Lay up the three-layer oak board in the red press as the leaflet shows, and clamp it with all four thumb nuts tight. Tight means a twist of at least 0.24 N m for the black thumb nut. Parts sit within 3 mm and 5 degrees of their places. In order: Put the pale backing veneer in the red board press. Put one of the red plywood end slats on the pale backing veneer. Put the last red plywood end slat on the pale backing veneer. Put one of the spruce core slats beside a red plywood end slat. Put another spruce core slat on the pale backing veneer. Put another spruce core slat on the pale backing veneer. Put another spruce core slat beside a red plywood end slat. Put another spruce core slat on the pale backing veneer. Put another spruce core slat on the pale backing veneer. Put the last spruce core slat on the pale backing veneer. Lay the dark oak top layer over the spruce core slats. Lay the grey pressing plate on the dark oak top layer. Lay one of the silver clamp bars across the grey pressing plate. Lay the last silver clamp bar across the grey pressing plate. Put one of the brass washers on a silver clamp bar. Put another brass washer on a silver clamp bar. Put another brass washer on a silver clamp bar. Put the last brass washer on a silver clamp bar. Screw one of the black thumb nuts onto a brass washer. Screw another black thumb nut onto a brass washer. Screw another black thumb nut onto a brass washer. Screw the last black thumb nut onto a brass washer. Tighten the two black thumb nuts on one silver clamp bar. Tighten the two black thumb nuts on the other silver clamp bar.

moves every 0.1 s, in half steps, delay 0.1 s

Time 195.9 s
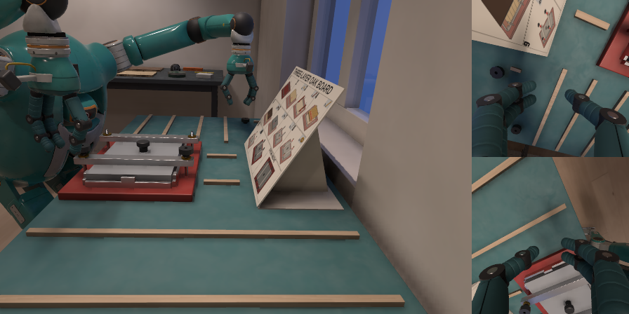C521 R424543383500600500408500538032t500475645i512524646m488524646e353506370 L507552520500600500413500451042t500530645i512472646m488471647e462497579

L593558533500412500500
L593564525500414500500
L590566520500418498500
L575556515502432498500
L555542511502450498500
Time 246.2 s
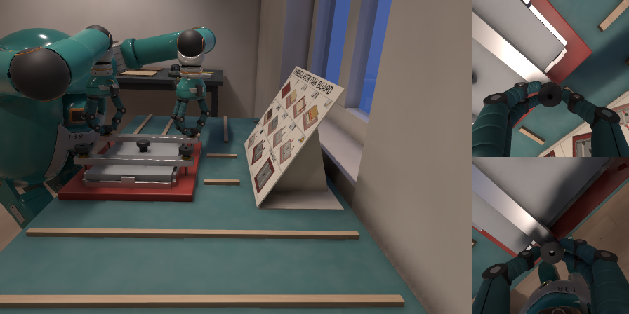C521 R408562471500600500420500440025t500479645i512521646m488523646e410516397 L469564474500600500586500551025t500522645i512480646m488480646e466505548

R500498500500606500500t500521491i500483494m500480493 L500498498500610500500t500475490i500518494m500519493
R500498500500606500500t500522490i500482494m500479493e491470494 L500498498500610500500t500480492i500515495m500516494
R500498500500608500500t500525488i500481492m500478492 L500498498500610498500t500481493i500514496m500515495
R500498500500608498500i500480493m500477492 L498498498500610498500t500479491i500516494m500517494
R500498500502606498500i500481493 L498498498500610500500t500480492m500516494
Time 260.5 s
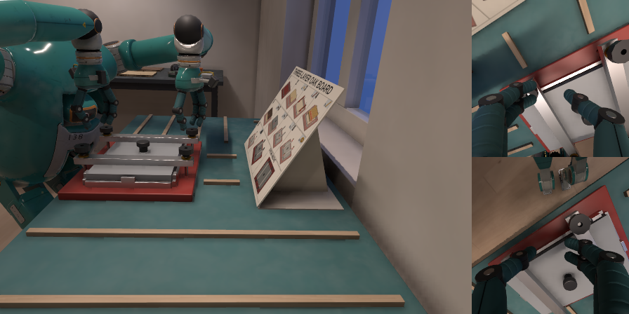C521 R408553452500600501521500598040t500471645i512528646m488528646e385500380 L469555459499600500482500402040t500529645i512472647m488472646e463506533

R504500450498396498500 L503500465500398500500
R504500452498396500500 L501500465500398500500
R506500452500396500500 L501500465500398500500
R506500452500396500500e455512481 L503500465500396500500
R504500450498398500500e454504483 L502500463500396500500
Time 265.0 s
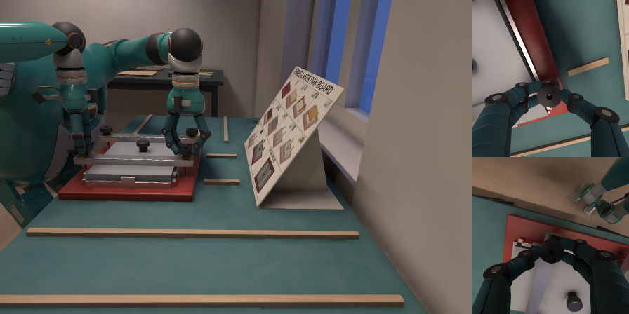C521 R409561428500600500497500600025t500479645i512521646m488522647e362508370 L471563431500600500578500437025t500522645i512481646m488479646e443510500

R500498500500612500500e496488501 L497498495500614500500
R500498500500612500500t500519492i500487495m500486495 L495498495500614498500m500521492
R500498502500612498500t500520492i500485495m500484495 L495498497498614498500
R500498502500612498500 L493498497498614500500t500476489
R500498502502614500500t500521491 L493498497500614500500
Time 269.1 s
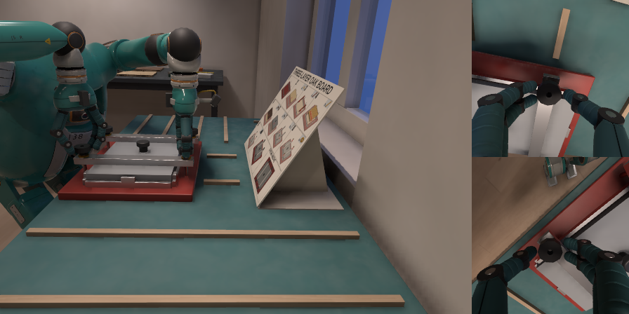C521 R409561429500600500541500591039t500471646i512527647m488528647e362507370 L470563430500600500540500408038t500528645i512473646m488473647e442511499

R500498500500388500500 L500498502500388500500
R502500500498388500500 L500498502500388500500
R502502500498388500500 L502500502500386500500
R500500500500388500500 L500502502500388500500
R500500500500388502500e502502500 L500500502500388502500
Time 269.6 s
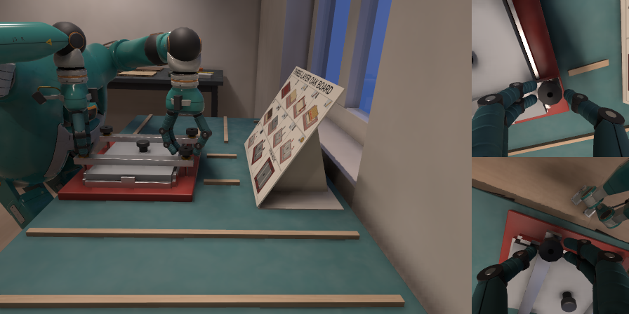C521 R409561429500600500440500580039t500471646i512527647m488528647e363509370 L471563431500600500600500491038t500528645i512473646m488473647e443510500

R500500502500388500500 L498500502500388502500
R500500502500388500500 L498500500500388500500
R500500502498388500500 L500500500500388500500
R500500502498388500500 L500500500500388500500
R500500502500390500500e504504501 L498500502500390500500
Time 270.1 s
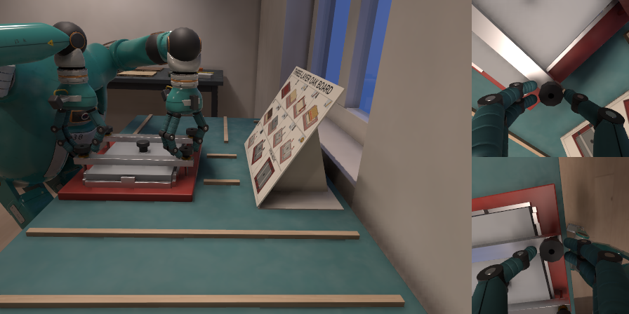C521 R409561429500600500401500486039t500471646i512527647m488528647e364512370 L470563431500600500556500583038t500528645i512473646m488473647e443509500

R500500500500400500500 L498500500500400502500
R500500500500418500500 L500500500500416502500
R500502500500452500500 L500502500500450500500
R500500500500484500500
L500500500500498500500
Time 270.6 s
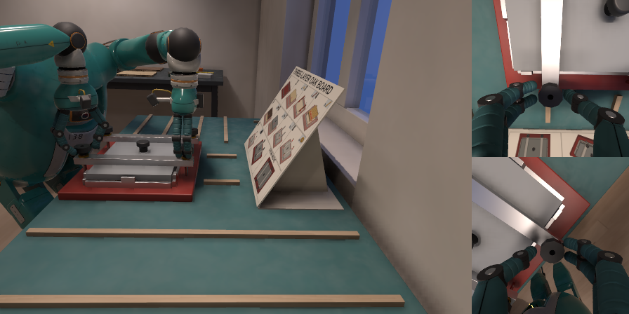C521 R409561429500600500426500432039t500471646i512527647m488528647e365513370 L470563431500600500498500600038t500528645i512473646m488473647e443509501

R500500500500500500500
R500500500
Rt500505500i500496500m500495500 Lt500496500i500503500m500505500
R500500500500502500500t500506500i500495500m500494500 L500500502500502500500i500504500
R500500500500504500500t500506500i500495500m500494500 L500500502500504500500t500496500i500504500m500505500
R500500498500506500500t500506500i500495500m500494500 L500500502500506500500t500496501i500504501m500505500
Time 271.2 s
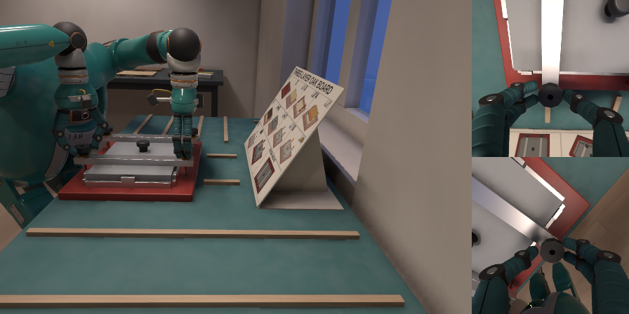C521 R409561429500600500426500433031t500476646i512524647m488524647e365513370 L470563431500600500499500600032t500525645i512476646m488476647e443509501

R500500498500512500500t500502499i500499499m500498499 L500500500500512500500t500499500i500504500m500501499
R500500500500538500500t500512496i500492498m500491497 L500500500500538500500t500501500i500505500
R502500500500570500500t500521491i500485495m500483494 L500500500500570500500t500494498i500504499m500506498
R502500500500592500500t500525489i500482494m500480493e496486501 L502500500500592500500t500482494i500510497m500514496
R500500498500604498500 L502500500500604500500t500474489i500516494m500520494
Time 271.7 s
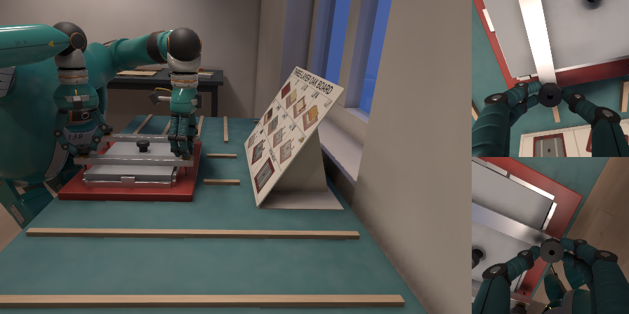C521 R409561429500600500406500466026t500479645i512521646m488522647e364511370 L470563431500600500537500593027t500524645i512480646m488478646e443509501

R500500498500610498500i500482494m500479493 L502500500500610498500t500476490i500514494m500518494
R500498498502612500500t500523490i500483494m500480493 L502500498498612498500t500476489i500515494m500519493
R500498500502612500500 L501500496500612500500t500474489i500516494m500521493
R500500500500612500500 L501500496500612500500t500475489i500515494m500520493
R500500500500612500500e496488501 L499498496500612500500
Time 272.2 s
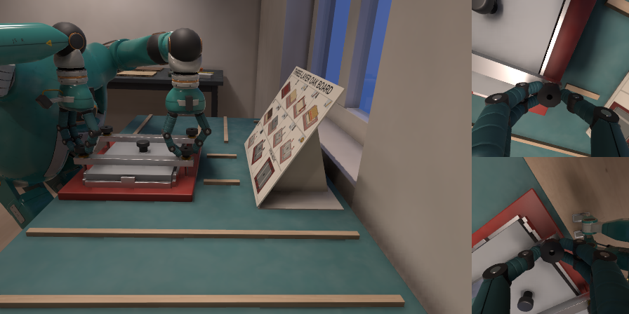C521 R409561428500600500431500572025t500479645i512521646m488522647e363510370 L471563431500600500600500504025t500521645i512481646m488479646e443510500

R500498500500612500500t500522491i500484495m500481494 L499500494498614500500t500476489
R498498500500610498500 L497500495498614500500
R500500500500610498500 L495500495498612498500
R500500500500612500500i500485495 L495500495500612498500
R500498500500612500500t500521491m500482494 L495500495500612500500
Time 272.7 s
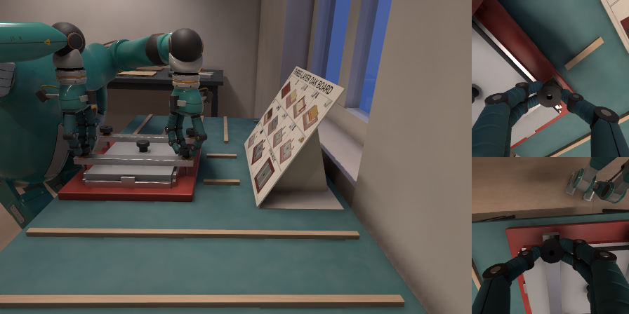C521 R409561428500600500529500596025t500479645i512521646m488522647e362508370 L471563431500600500551500414025t500521645i512481646m488479646e442511500

R500500500500612500500e498488502 L493498495500612500500
R500500502500612500500 L493500497498614500500
R500498502500612498500 L493500497498614500500
R500498500500612498500 L494498499500612500500
R500500500500612500500 L492498500500612500500
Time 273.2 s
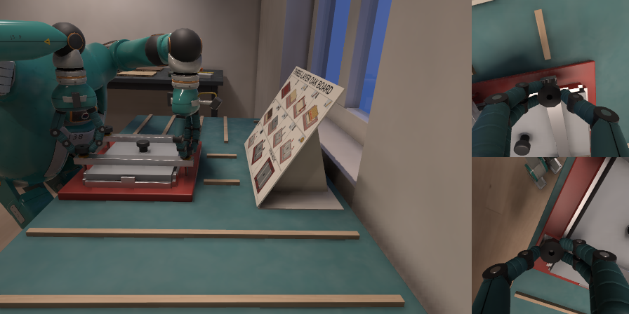C521 R408561429500600500598500521025t500479645i512520646m488522647e361506370 L471563431500600500450500414025t500521645i512481646m488479646e442511500

R500500502500612500500 L494500499500612500500
R502498502500612500500e500490502 L494500501500612500500
R502498500500610500500 L495498503500612500500
R502500500500612500500 L497498503498612502500
R502500500500612500500 L497500503500612502500
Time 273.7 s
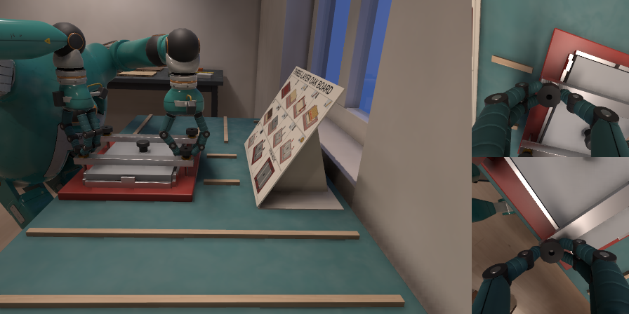C521 R409561429500600500574500433025t500479645i512520646m488522647e362505371 L470563431501600500400501491025t500521645i512481646m488478646e443511500

R502498500500612500500 L497500503500612500500
R502500500500610500500e498488502 L499500504500610500500
R502500500500600500500 L499498504500600502500
R500498500500584500500 L500498502500584502500
R500498500500550500500 L500498502500550500500
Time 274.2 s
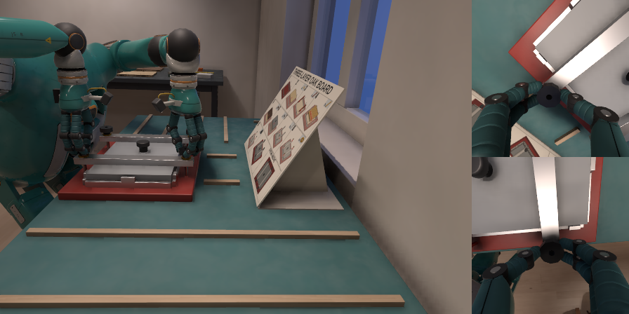C521 R409561429500600500484500401025t500479645i512520646m488522647e362503371 L470563431500600500439500579025t500521645i512481646m488478646e444512501

Lt500478491i500514495m500519493
L500498502500502500500t500483494i500510497m500516495
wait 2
Lm500515495
Lt500481492i500512495m500517494
Lt500479491i500514495m500519494
Lt500477490i500516494m500521493
hold
Lm500520493
hold
R500496500t500511497i500493498m500491498 L500498500t500488496i500508498m500511497
Rt500499500i500499500m500499500 Lt500501500i500501500m500501500
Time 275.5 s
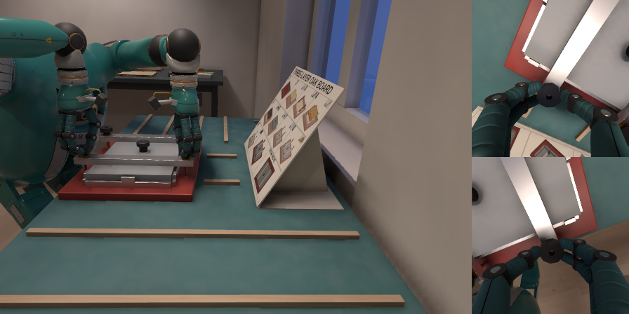C521 R409561429500600500470500405025t500479645i512520646m488522647e362503371 L470563431500600500450500587025t500521645i512481646m488478646e444512501

R500498500500498500500t500499500i500501500m500501500 L500498500500498500500t500501500i500499500m500499500
Rt500498500i500503500m500503500 Lt500502500i500497500m500497500
R500498502500480500500t500497499i500504499m500504499 L500500500500480502500t500503500i500496500m500496500
R498498502500446500500t500496499i500505499m500504499 L500500498500446502500t500504500i500495500m500496500
R498500500500416500500t500496500i500504500 L498500498500418500500t500504500i500495500
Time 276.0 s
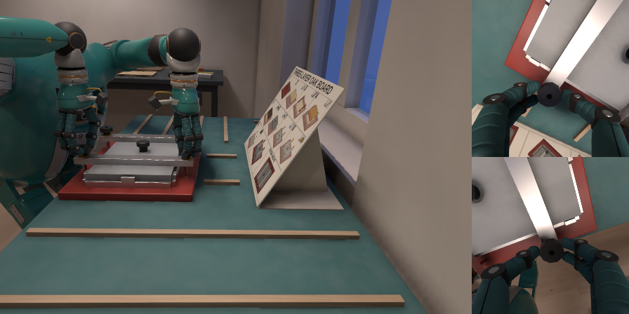C521 R409561429500600500490500401034t500474645i512525646m488526647e362503371 L470563431500600500434500575034t500526645i512476646m488474647e443511501

R498502500500400500500 L498500498502400500500i500497500
R500500500500392500500 L500500500500390500500
R500500498500388500500 L500500498500388500500i500499500
R500500498500388500500e496500499 L500500500500388500500
R498500498500388500500 L500500498500388500500
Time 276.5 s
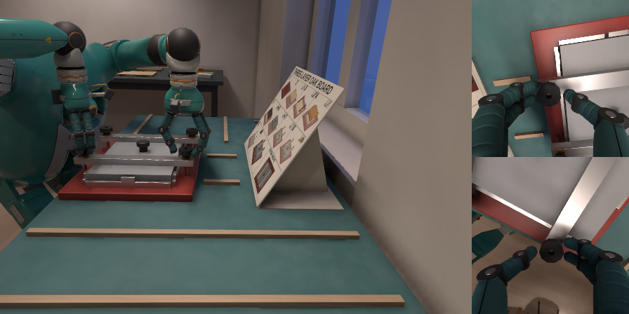C521 R409561429500600500572500431039t500472646i512527646m488528646e362505371 L470563431500600500400500494039t500529645i512473646m488472647e443511500

R498500500500388500500 L502500498500388500500
R500500500500390500500 L500500498500388502500
R502500498500390500500 L500500500500388502500
R500500498498388500500 L502500500500390500500
R500500500498388500500e502500500 L502500500500390500500
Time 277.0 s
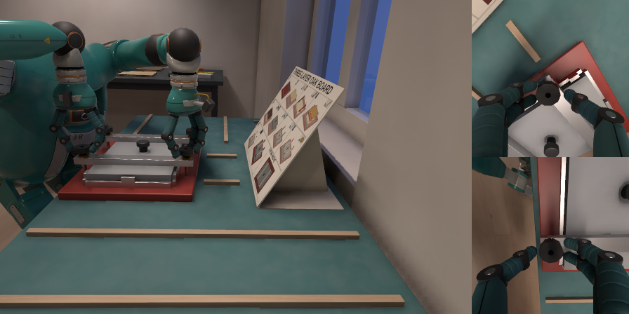C521 R409561429500600500592500539039t500472646i512527646m488528646e362507370 L470563431500600500467500406039t500529645i512473646m488472647e442511500

R502500500500388500500 L500500500500388500500
R502500500500388500500 L502500500502388500500
R500500500500390500500 L502498500502388500500
R500500500500388500500 L500500500500388500500
R502500500498388500500 L500500502500388500500
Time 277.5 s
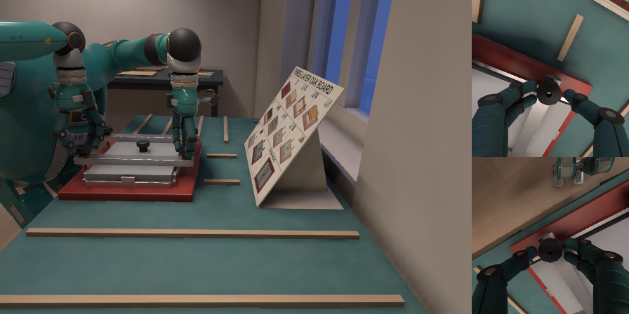C521 R409561429500600500521500598039t500472646i512527646m488528646e362508370 L470563430500600500558500419039t500529645i512473646m488472647e442511499

R502500500498388500500e504504499 L500500502500388500500
R502500500500388500500 L500500502500388500500
R500500500500390500500 L500500502500388500500
R500500502500390500500 L500502502500388502500
R500500502498388500500e506504501 L500500500500388502500
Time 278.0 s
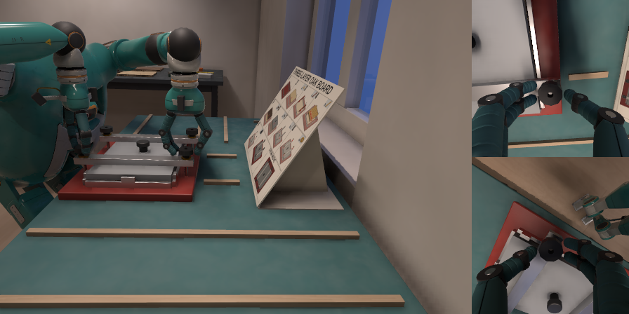C521 R409561429500600500425500566039t500472646i512527646m488528646e363510370 L470563431500600500599500511039t500529645i512473646m488472647e443510500

R500500502498388500500 L498500500500388500500
R500500502500388500500 L498500500500390500500
R500500500500388500500 L500500502500390500500
R500500500500396500500e500502500 L500500500500394500500
R500500500500406500500 L498500500500406500500
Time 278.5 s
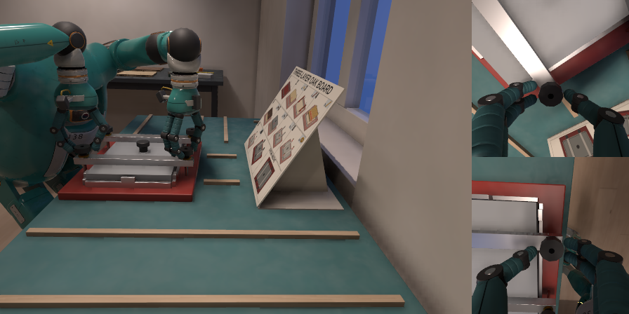C521 R409561429500600500406500467039t500472646i512527646m488528646e364512370 L470563431500600500539500592039t500529645i512473646m488472647e443509501

R500500500500432500500 L498500500500432502500
R500500500500470500500 L500498500500468500500
hold
hold
hold
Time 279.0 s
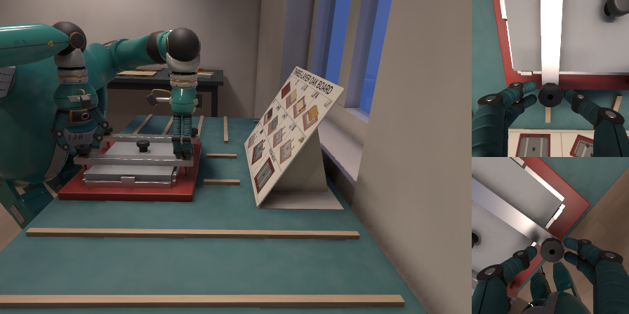C521 R409561429500600500426500433039t500472646i512527646m488528646e364512370 L470563431500600500500500600039t500529645i512473646m488472647e443509501

hold
hold
R500502500
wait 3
Rt500505500i500496500m500492500 L500500502500502500500t500495500i500505500m500506500
R500502500500504500500m500490500 L500502502500504500500
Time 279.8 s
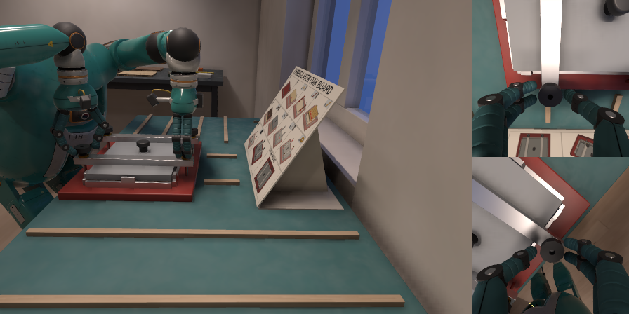C521 R409561429500600500426500433037t500473646i512527646m488526646e364512370 L470563431500600500500500600037t500528645i512473646m488473647e443509501

R500502500500506500500t500505500i500496500m500495500 L500502502500506500500t500495500i500505500
R500500500500510500500t500505500i500496500m500501500 L500500500500512500500t500495500i500505500m500501500
R500500500500538500500t500501500i500496500 L502500500500538500500t500499500i500505500
R500500498500570500500t500501499i500499500m500498499 L502500500500568500500t500495498i500503499m500506498
R502500498500592500500t500512496i500492498m500490498 L502502500500592500500t500485494i500510496m500514495
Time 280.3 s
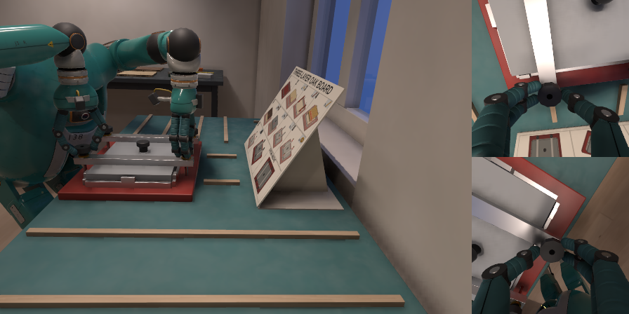C521 R409561429500600500409500459030t500476646i512523647m488523647e364512370 L470563431500600500530500595028t500523646i512479647m488477647e443509501

R502500498500604500500t500521492i500486495m500483495 L502500500500606500500t500480492i500513495m500516495
R500500498500610500500t500521492i500486495m500483495e494486501 L502500498500610500500t500479492i500513495
R500500498500612500500i500486495m500482494 L502500498500612500500t500477490i500515494m500518494
R500500500500612500500t500520492i500486495 L500498498500612500500t500474488i500517493m500520493
R500500500500612500500t500519493i500487496m500483495 L499498496500612500500t500474488i500518493m500521492
